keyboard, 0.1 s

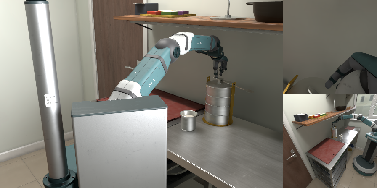R 406 374 1423, 2 98 21, 77 -15 62, 11, tips 15 28 124, 15 65 126, 6 43 74. Base. Camera 636, -1 32 95, 100 2 0

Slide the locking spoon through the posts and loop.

> f4 k1 j1
